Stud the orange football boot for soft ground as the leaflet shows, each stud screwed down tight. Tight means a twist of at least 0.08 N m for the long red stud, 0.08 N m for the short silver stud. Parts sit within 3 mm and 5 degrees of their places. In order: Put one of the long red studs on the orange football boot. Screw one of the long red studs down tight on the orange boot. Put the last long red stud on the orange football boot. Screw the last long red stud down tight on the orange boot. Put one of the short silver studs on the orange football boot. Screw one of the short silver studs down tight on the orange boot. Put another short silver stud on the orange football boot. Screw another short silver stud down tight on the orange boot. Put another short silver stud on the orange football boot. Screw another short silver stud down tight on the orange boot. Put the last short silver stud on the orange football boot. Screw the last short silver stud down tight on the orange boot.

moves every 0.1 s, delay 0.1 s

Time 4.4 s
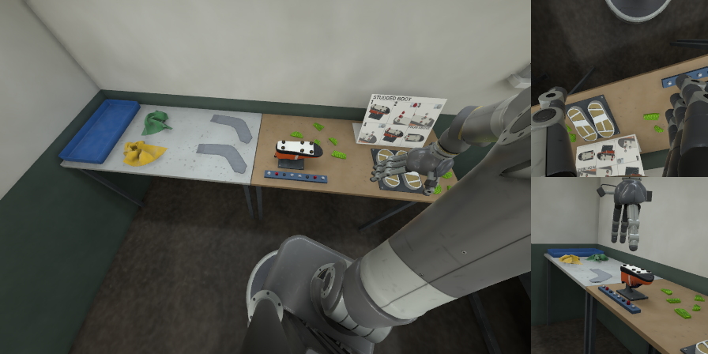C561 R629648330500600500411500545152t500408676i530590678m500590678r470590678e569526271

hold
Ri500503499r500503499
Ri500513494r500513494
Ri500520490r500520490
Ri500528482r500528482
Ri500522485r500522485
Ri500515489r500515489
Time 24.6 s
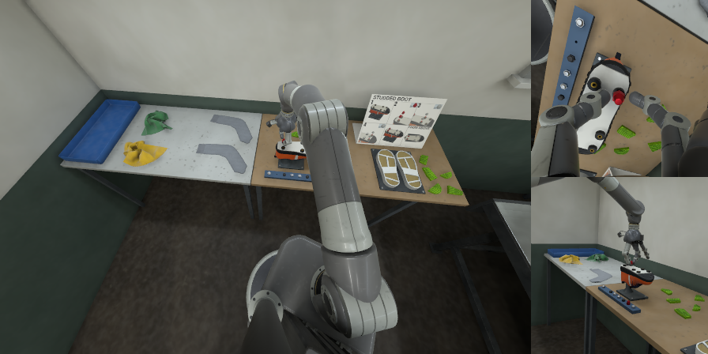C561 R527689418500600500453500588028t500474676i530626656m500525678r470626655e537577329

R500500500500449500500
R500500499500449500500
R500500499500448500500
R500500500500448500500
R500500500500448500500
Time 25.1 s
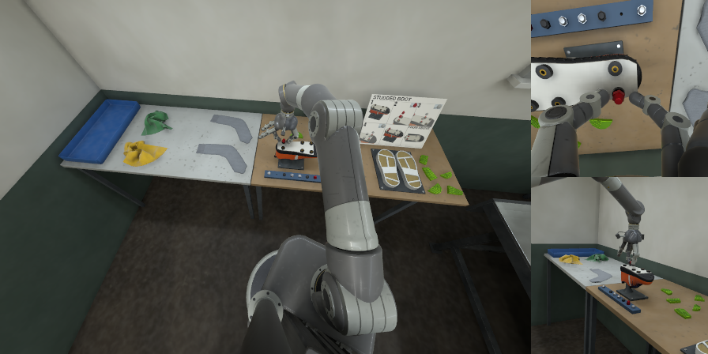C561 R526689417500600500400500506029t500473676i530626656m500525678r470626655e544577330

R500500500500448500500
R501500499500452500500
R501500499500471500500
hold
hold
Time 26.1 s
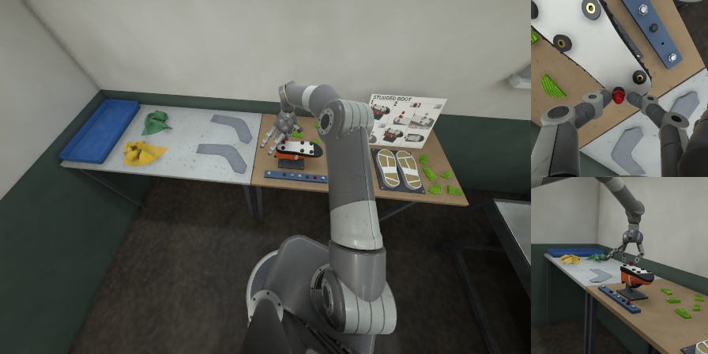C561 R527689417500600500424500435015t500479675i530626656m500518676r470626655e549578330

Rt500510498m500492498
Rm500492497
hold
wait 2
R499500499500523500500
R499500499500545500500
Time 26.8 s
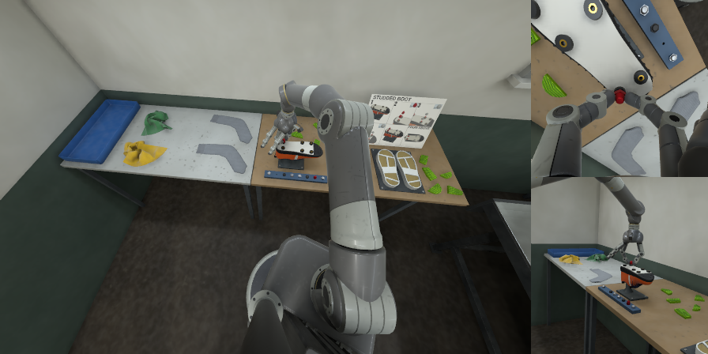C561 R527689417500600500415500447013t500482676i530626656m500518676r470626655e548578330

R498500499500552500500
R498500500500553500500e484499498
R498501500500553500500
R498500500500553500500
R499500500500553500500
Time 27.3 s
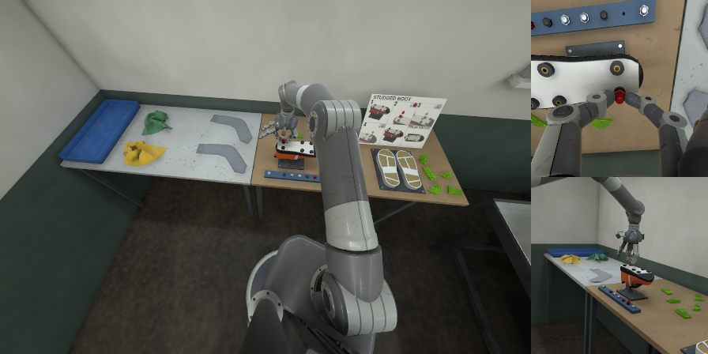C561 R527689418500600500410500544013t500481676i530626656m500517676r470626655e541577330

R499501500500552500500
R499501500501552500500
R499500501501552500500
R499500501500552500500
R499501501500553500500
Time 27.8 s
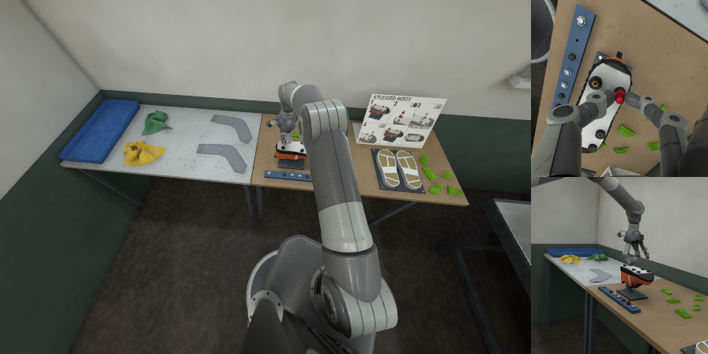C561 R527689417500600500490500600013t500482676i530626656m500518676r470626655e534577329

R499500501501553500500
R500500501501552500500
R500501501500552500500e485504497
R500500501500552500500
R500500501501552500500
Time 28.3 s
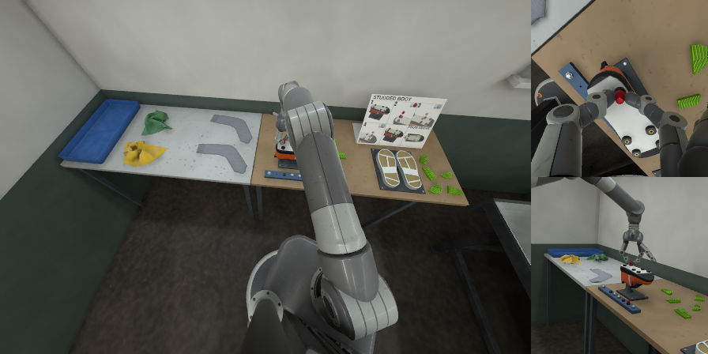C561 R527689417500600499580500560013t500482676i530626656m500518676r470626655e526579328

R501501500501552500500
R501501500500552500500
R501501500500552500500
R501500500500552500500
R501500499500553500500e483510498
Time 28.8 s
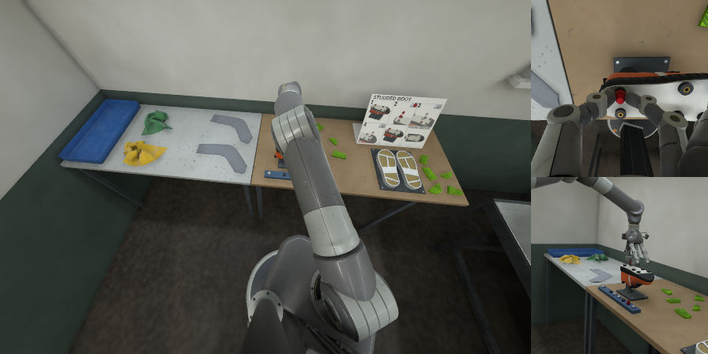C561 R527689417499600500593501463013t500482676i530626656m500518676r470626655e519582326

R501501499500552499500
R500501499500552499500
R500501499500552500500
R500500499500548500500
R500501499500529500500
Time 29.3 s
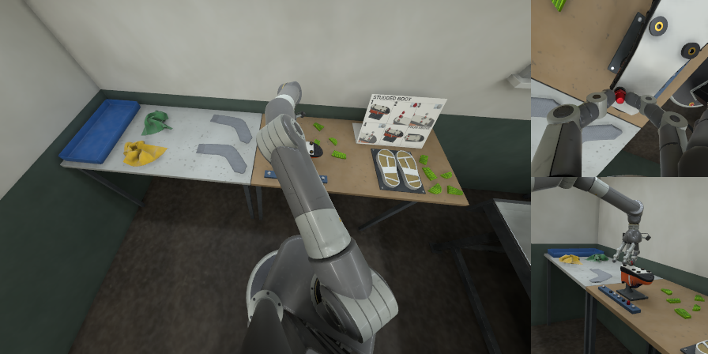C561 R527689417500600500519500402013t500482676i530626656m500518676r470626655e510588325

R500501498500510500500
hold
hold
Rt500492500m500504499
Rt500494499
R500500499t500495498
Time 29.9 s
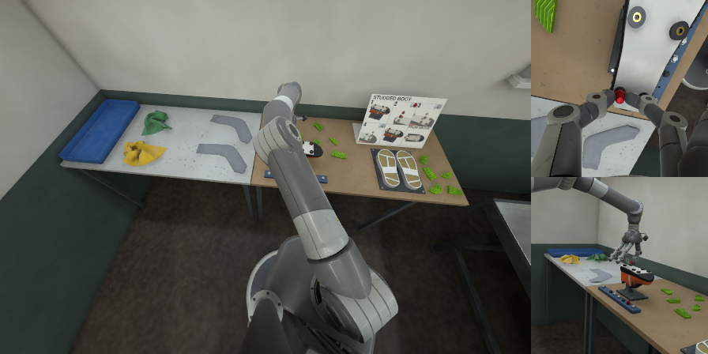C561 R527689417500600501510500401016t500479676i530626656m500519675r470626655e510588325

Rt500494498m500506500
Rt500496500m500505502
Rt500497501m500502502
Rt500499502m500499502
Rm500499501
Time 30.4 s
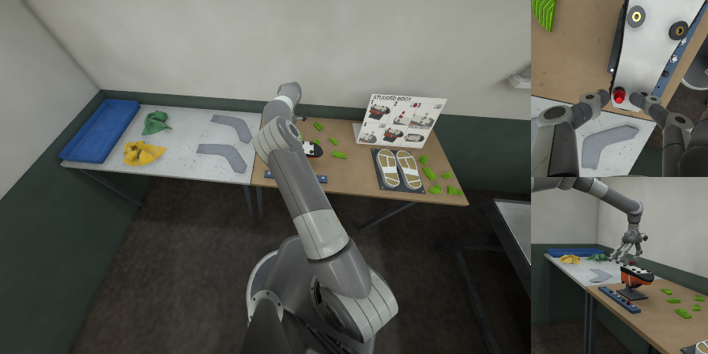C561 R527689417500600500511500401028t500473675i530626656m500524677r470626655e510588325

Rm500500502
hold
Rm500500501
hold
R500500500500496500500
R500500500500477500500
R501500500500458500500
R501499500500450500500
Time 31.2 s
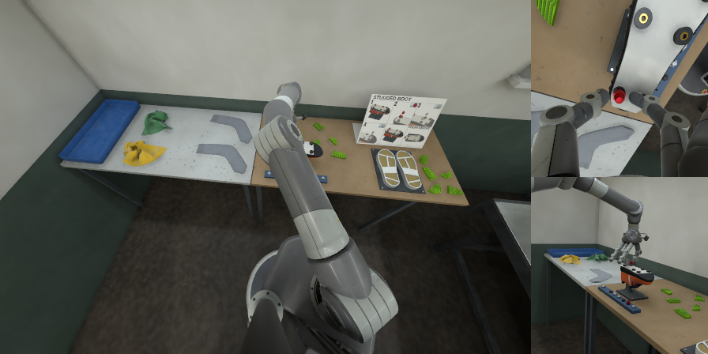C561 R527689417500600500535500406028t500473676i530626656m500524678r470626655e512586325

R501499500500448500500
R500500500500448500500
R500500500499448500500
R501499500499449500500
R501499500500449500500
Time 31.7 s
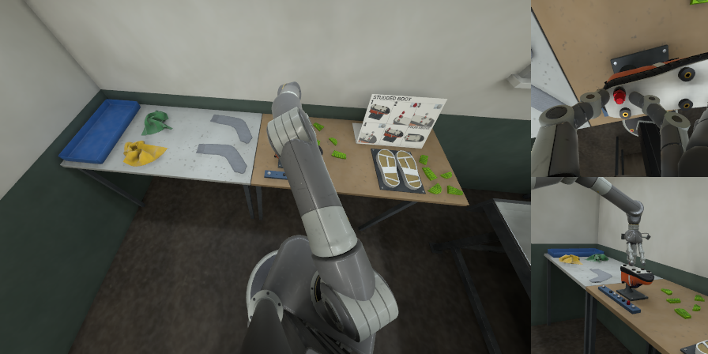C561 R527689417500600500598500480028t500473676i530626656m500524678r470626655e520581327

R500500500500448501500
R500500500500448501500e511496502
R500500500500449500500
R499500500500449500500
R500499500500448500500
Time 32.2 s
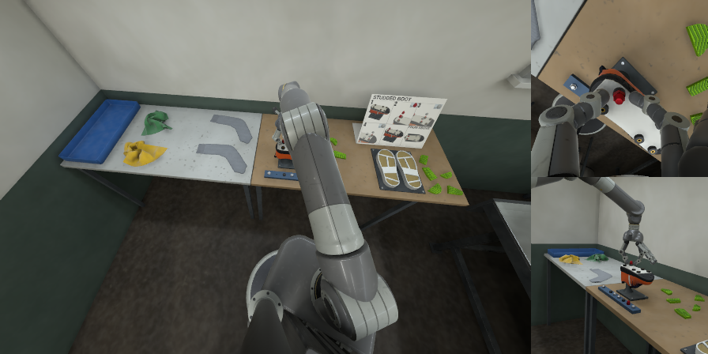C561 R527689417500600500569500572028t500473676i530626656m500524678r470626655e527579328

R501500500500449500500
R500500500500449500500
R501500499500448500500
R500500499500448500500t500498500
R500501499500448500500
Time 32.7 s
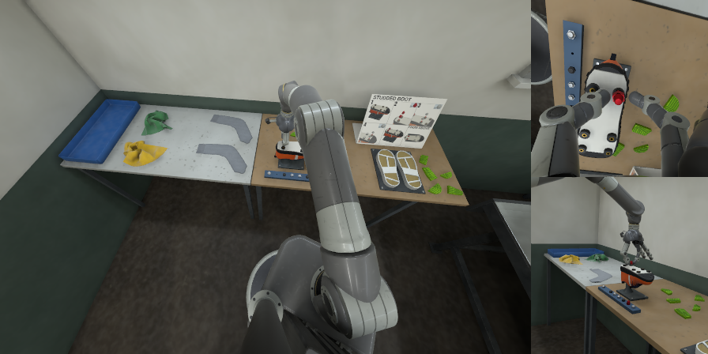C561 R527689418500600500475500597027t500474676i530626656m500524678r470626655e535577329

R500500500500449500500t500499500
R500499500500449500500
R500500499500449500500t500501500
R500500499500448500500
R500500500500448499500
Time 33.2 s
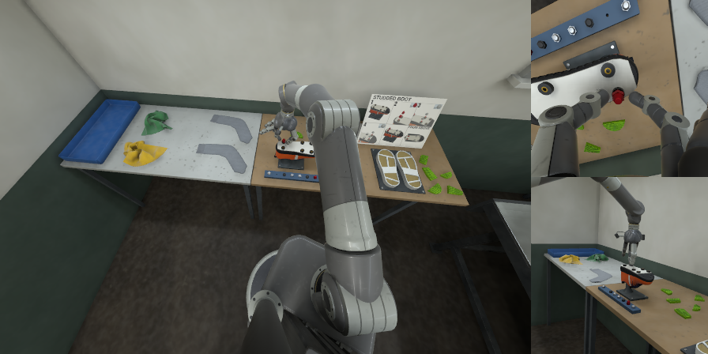C561 R527689417500600500405500530028t500473676i530626656m500524678r470626655e543577330

R500500500500449499500
R500500499500449500500
R501500500500452500500
R501500500500471500500
R500500500499491500500
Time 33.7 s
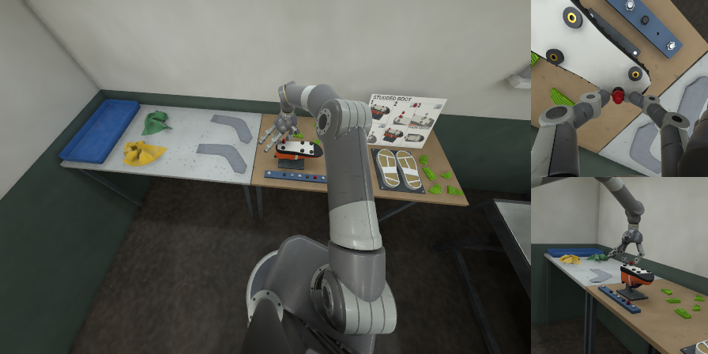C561 R527689417500600500419500441028t500473676i530626656m500524678r470626655e548578330

hold
hold
Rt500507501m500496501
Rt500512498m500491497
Rt500512497m500491497
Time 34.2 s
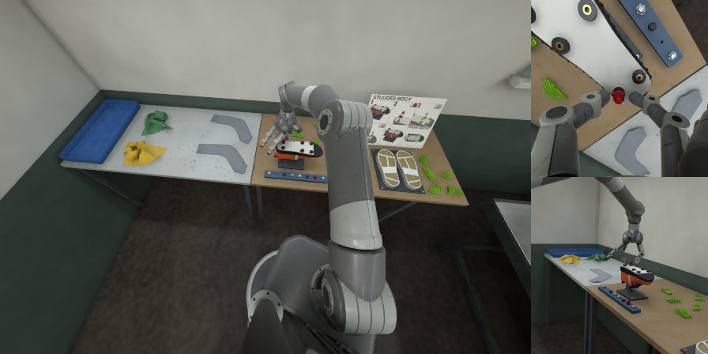C561 R526689417500600500421500439024t500476676i530626656m500523679r470626655e548578331

Rt500513496m500491497
Rt500513496m500491497
Rt500513496
Rm500491496
Rm500490496
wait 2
R498499499500522500500
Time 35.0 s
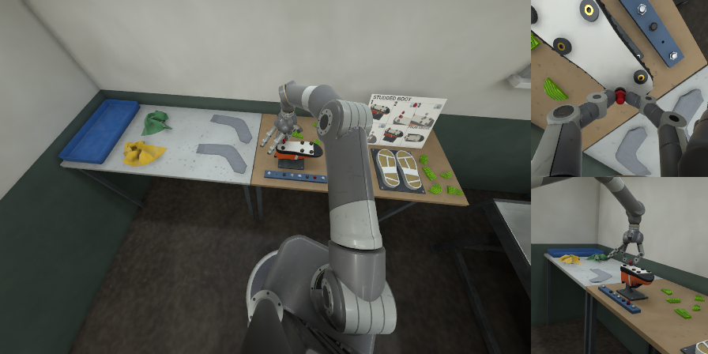C561 R527689417500600500421500439012t500482676i530626656m500518677r470626655e548578331

R498499499500545500500
R498499499500552500500
R498499499501553500500e485496498
R497499500501553500500
R497499500500553500500
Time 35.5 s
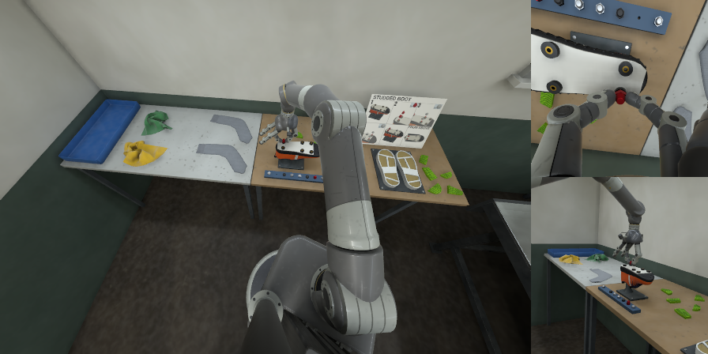C561 R527689417500600500402500518012t500482676i530626656m500518677r470626655e542577330

R498499500500552501500
R498500501501552500500
R498499501500552500500
R498499501500552500500
R499500502501553500500
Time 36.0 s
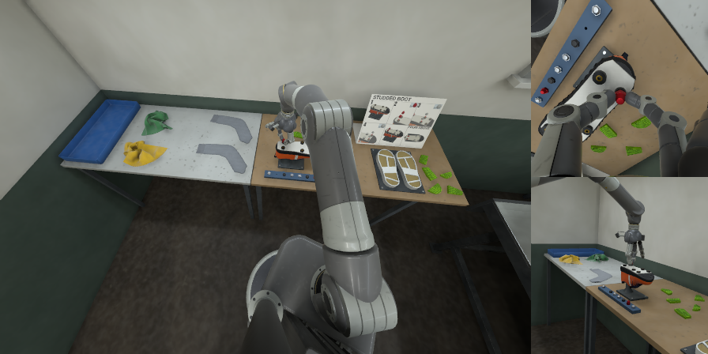C561 R527689417500600499463501593012t500482676i530626656m500518677r470626655e535577329

R499499501501553500500
R499499502500552500500
R500500502500552500500e484505498
R500499501501553500500
R500499501501553500500
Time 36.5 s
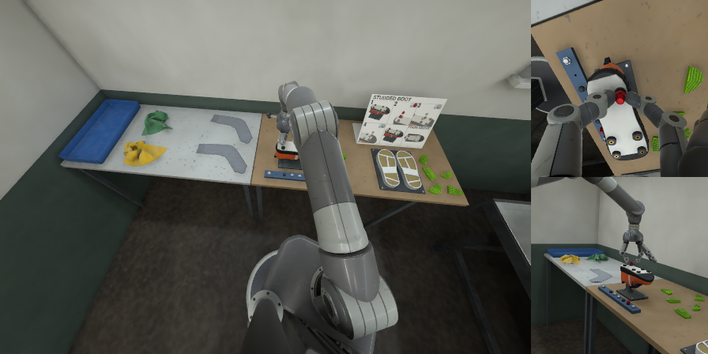C561 R527689417500600499560501580012t500483676i530626656m500518677r470626655e527578328

R501500501500552500500
R501500501500552500500
R501499500500553499500
R502499500500552499500
R502500500500552500500
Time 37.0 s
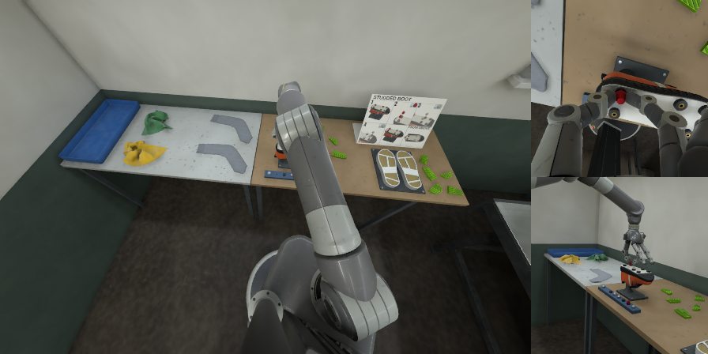C561 R527689417500600500600500491012t500483676i530626656m500519677r470626655e520582326

R502500499500552500500
R501500499500552499500
R501500498500552499500e483510497
R501500498500551500500
R501500498500548500500
